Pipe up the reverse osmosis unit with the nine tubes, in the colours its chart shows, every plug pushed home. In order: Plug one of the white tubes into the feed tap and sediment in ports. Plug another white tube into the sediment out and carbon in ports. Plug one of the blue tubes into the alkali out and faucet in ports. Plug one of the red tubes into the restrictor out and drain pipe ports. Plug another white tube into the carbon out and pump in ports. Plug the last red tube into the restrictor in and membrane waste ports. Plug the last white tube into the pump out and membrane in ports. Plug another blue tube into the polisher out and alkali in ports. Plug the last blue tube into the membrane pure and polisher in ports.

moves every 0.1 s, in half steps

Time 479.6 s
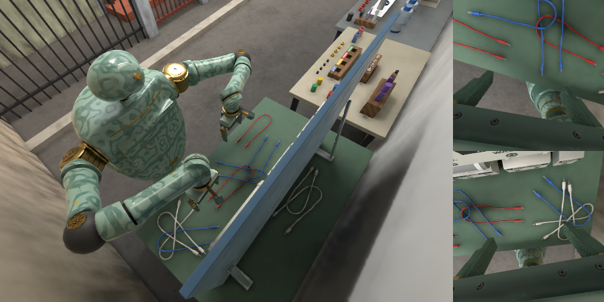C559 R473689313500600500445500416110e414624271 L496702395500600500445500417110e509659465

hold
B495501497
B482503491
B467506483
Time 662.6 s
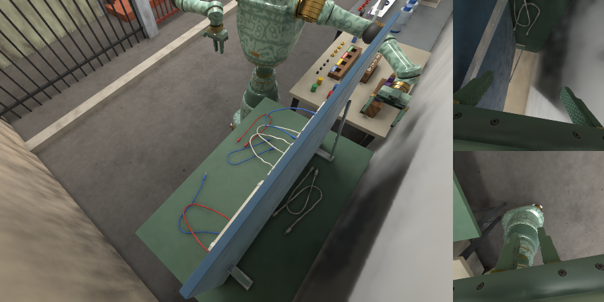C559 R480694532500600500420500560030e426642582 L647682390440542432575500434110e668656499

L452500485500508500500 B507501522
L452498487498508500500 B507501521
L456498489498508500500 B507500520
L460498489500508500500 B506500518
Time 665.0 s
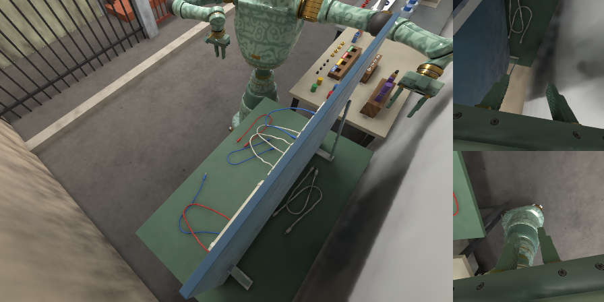C559 R482694520500600500415500552030e424642564 L646654375452567444576500435060e656632476

L500484494
L500494498500500498500
hold
hold
hold
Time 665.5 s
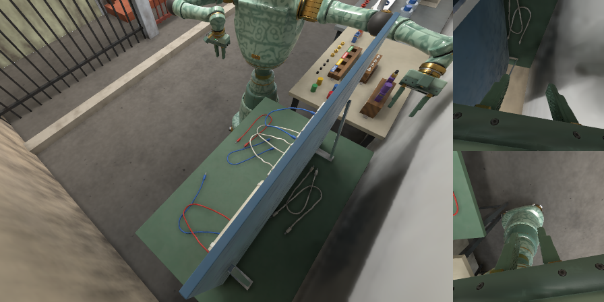C559 R482694520500600500415500552030e424642564 L646653375452568444576500435060e653630474

R500504500 L500504500
R500510500e498496498 L500512500e500512498
R500520500e498496498 L500520500e500526498
R500526502e496506496 L500526500e500538498
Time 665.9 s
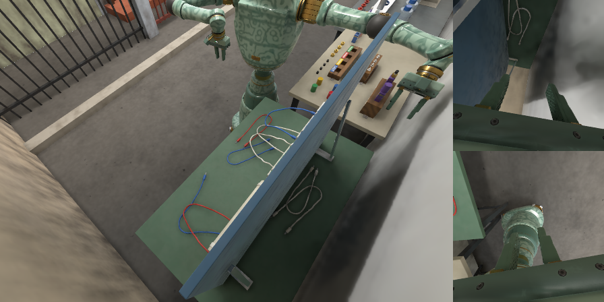C559 R482697520500600500415500552030e423642563 L646656374452568444576500435060e653633474

R500532502e496516496 L500532500e502544498
R500542502e496524494 L500540502502500500500e502550496
R500546498e496528492 L500546500e504550498
R500548500e496532492 L500550500e506548502
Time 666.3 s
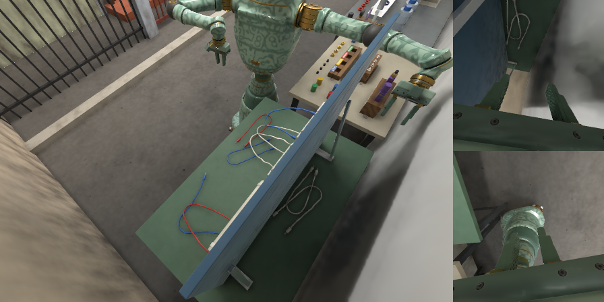C559 R482707520500600500415500552030e422646562 L646666374453569445576500435060e654643473

R500540500e496528492 L500540500e504544500
R500536502e496526492 L498534500e502544498
R500540502e494532492 L500540502e504546500
R500540500502500498500e494534492 L500540502e504546500
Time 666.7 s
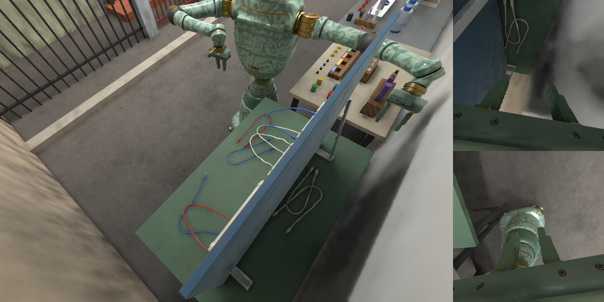C559 R482716520500600500415500552030e421653560 L646675374453569445576500435060e655653473

R500538500e494532490 L500538500e502546498
R500540500e494534488 L500542500e502548498
R500544502e494536488 L500544500e502552498
R500544500e494538488 L500544500e502552498
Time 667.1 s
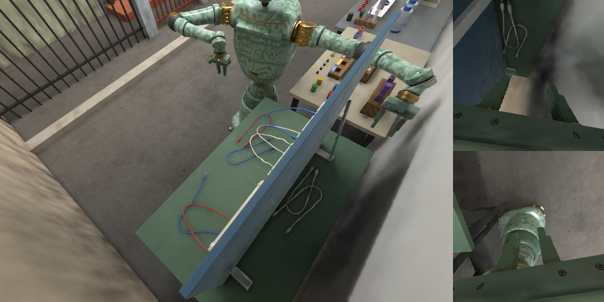C559 R482725520501600500415500552030e420660558 L645684374453569445576500435060e655663473

R500544500e494538486 L498544500e502550498
R500546502e494538486 L500546500e502550500
R500546502e494538486 L500546502e502550500
R500544500e494536484 L500542500e502548498
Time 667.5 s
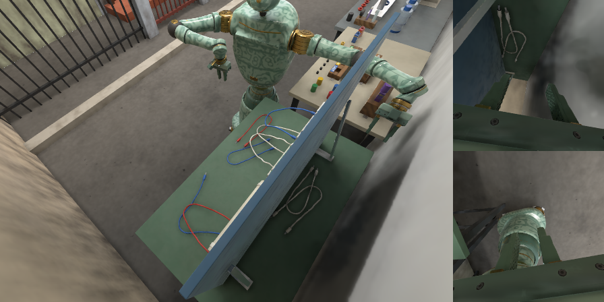C559 R482735520501600500415500552030e419669555 L645694374453569445576501435060e656674473

R500544500e496526484 L500542500500500498500e502548498
R500546500e498518482 L500544502e502548498
R500544498502500500500e498518482 L500542502e502546498
R498542498e496524484 L500538500e500544498
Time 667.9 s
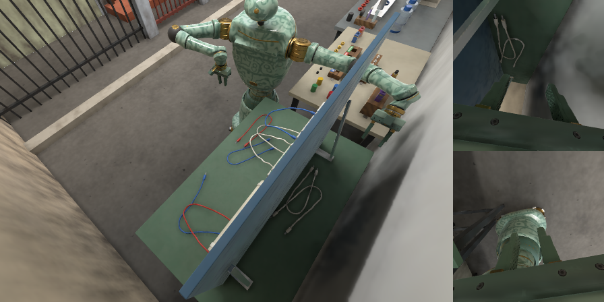C559 R482744520501600501415500552030e418674551 L645703374453569445576500435060e656684472

R498548498504500498500e494536484 L500540500e500542498
R496550496506500496500e492546484 L500540502e502540500
R496548494e490548486 L500536502e502536500
R498542496504500498500e492544486 L500532502e500532498
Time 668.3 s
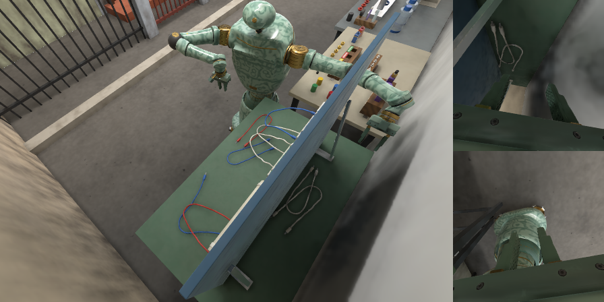C559 R481755519503600504415500552030e416682548 L645712374453569445576500435060e656693472

R498536498504500498500e492540486 L500528502e500528498
R498542496504500498500e492544486 L502530500e500530500
R498542498504500498500e492544486 L500530500e500530500
R498540498504500498500e492542486 L500528500e500528502
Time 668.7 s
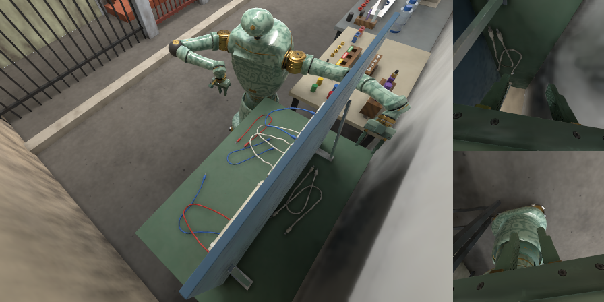C559 R481763518504600507415500552030e415692545 L645718374453569445576500435060e656699472

R498540498504500498500e490544486 L500532502e500528502
R498546496504500496500e490550484 L500534502e500530502
R498550494506500496500e488554484 L500536502e500534502
R498548496e490552484 L500534502e500532502
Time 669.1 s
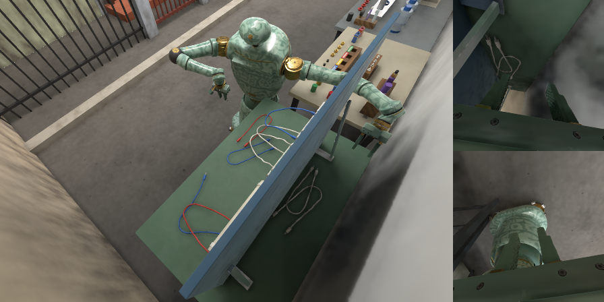C559 R480774517507599511415500552030e412702542 L645726374453569445576500435060e656706473

R498542498504500498500e492546486 L502530502e500524504
R498540498504500496500e490544486 L502530502e500520504
R498540498504500496500e490546484 L500528502e498526502
R498534498504500498500e490542484 L498522502498500500500e496526502
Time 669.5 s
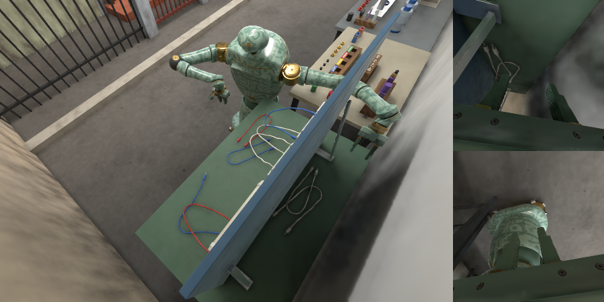C559 R480782517509599514415500552030e410712539 L645732374453569445576500435060e656711473

R498524498e494530488 L500514502e498512504
R500514500502500500500 L502506504e500500504
Le500494502
hold
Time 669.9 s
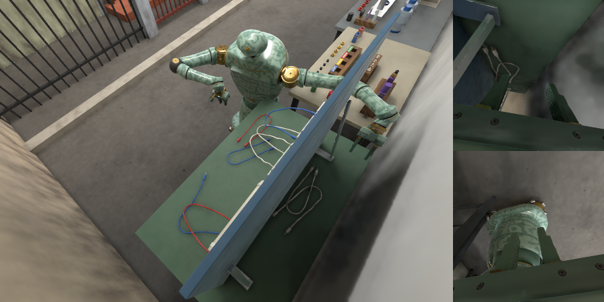C559 R480785516509598515415500552030e410716537 L646733375453568444576500436060e656712474

hold
hold
hold
R500500502 L496502504502506500500
L490504508506512496470
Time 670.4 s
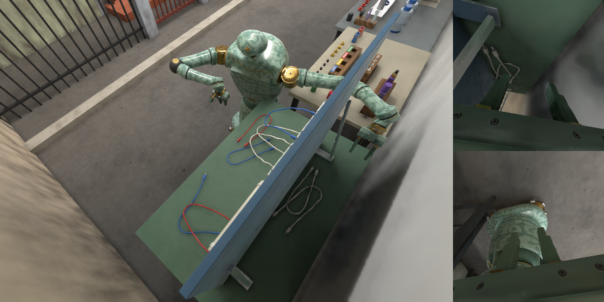C559 R480785516509598515415500552030e410716537 L645734375452569445575500434060e656712474

L480510508508516494500
L472516504508518494500
L460524493504518496500
L450528481500516500500
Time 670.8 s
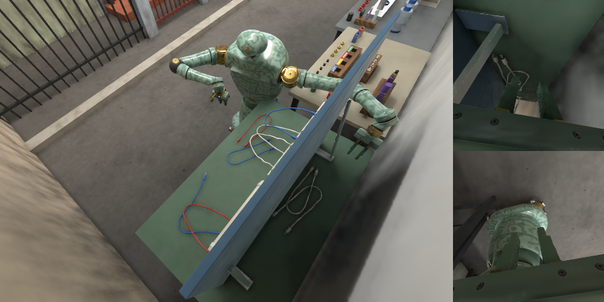C559 R480785516509598515415500552030e410716537 L640737375449573455566500425030e654714469

L443532469496510506500
L441534461492506510500
L441536457490504510500
L441536455490502510500
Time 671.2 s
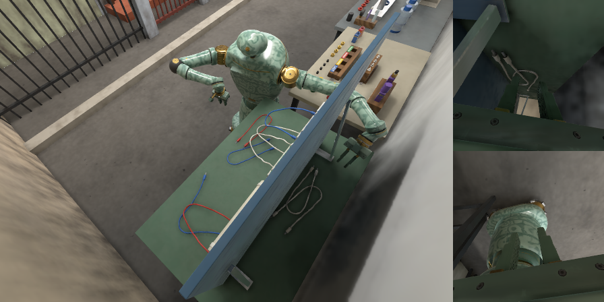C559 R480785516509598515415500552030e410716537 L627744367442568455562500421030e651718464

L441534457490502512500
L443532459490502512540
L451528463492502510540
L459524469494500508540
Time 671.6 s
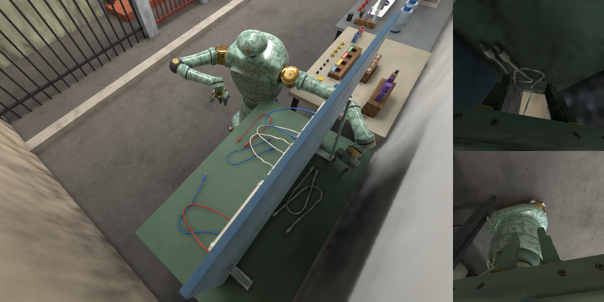C559 R480785516509598515415500552030e410716537 L615751359436560452560501420070e647723457

L472518476494500506539
L482512486
L488506492498500502500
L494502496498500502500
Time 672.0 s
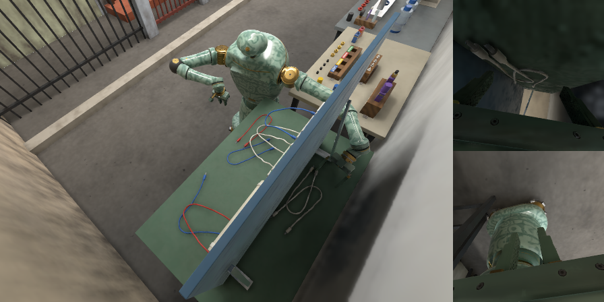C559 R480785516509598515415500552030e410716537 L610755355434557451560501420109e644726454

L498500498
hold
hold
hold
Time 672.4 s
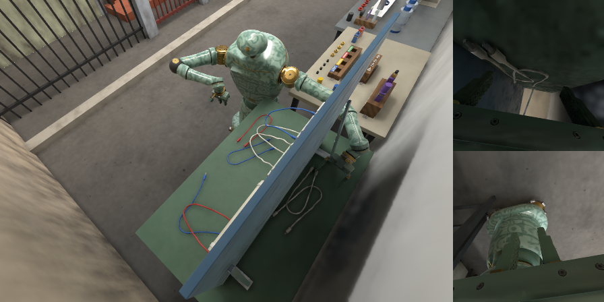C559 R480785516509598515415500552030e410716537 L610755354434556451560500420109e644726454

L494504498498496500491
L488508492498492502500
L478516486496486504500
L472520482494482506500
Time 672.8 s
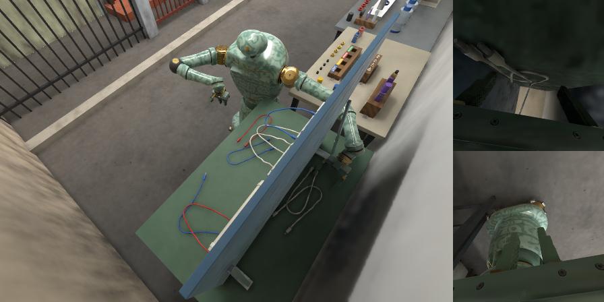C559 R480785516509598515415500552030e410716537 L606758352437554445566500425100e645726455

L478522484494484506500
L486522490496490504500
L494516496
L498510498500498500500
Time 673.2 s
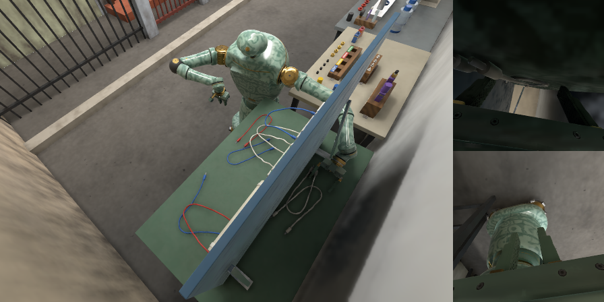C559 R480785516509598515415500552030e410716537 L603762350439551440570500429100e645727455

hold
hold
hold
L500502502
L500504502
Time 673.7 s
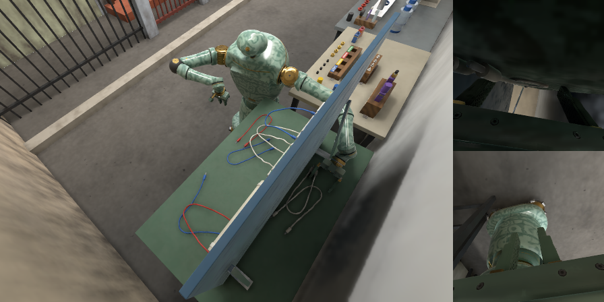C559 R480785516509598515415500552030e410716537 L603762350439551439571501429100e645727455

hold
hold
L500502502
L500498502500500498460
L500498502500500498460
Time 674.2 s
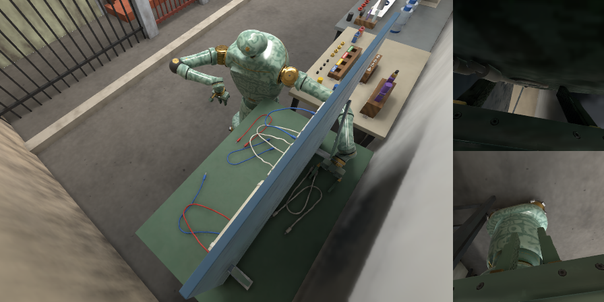C559 R480785516509598515415500552030e410716537 L603762350439551439571501430083e645727455

L502498500498500500460
L500498500498500500460
L500498502500500500460
L500498502500500500480
